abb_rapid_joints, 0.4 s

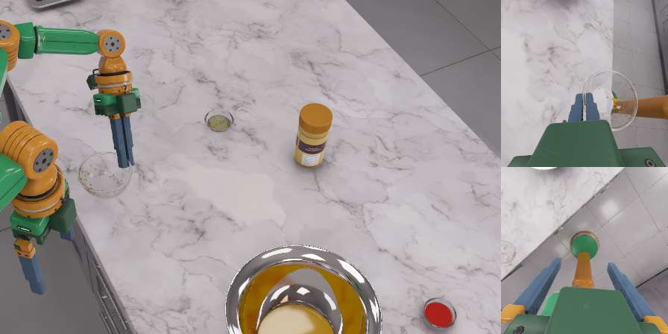R joints 144 0 -101 73 -36 98 -109, 278 26 348, 0 0 -100, 0 -100 0, 80. L joints 93 115 -106 81 127 -80 -70, 220 404 111, 30 -50 -81, -53 -79 30, 4. Torso joints 912. Camera 627 -453 1227, -12 63 -77, 96 27 7
T_ROB_R: MoveAbsJ [144.2,0.4,-100.5,72.9,-35.5,97.9,-108.7], vmax, fine, tool0;
T_ROB_R: g_MoveTo 80.0;
T_ROB_L: MoveAbsJ [92.5,114.7,-106.3,81.4,127.5,-80.0,-70.0], vmax, fine, tool0;
T_ROB_L: g_MoveTo 4.2;
Set_torso [911.5];

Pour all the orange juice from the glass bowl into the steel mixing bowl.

T_ROB_L: MoveAbsJ [96.1,111.0,-123.8,74.2,132.9,-71.4,-81.4], vmax, fine, tool0;
T_ROB_L: g_MoveTo 0.0;
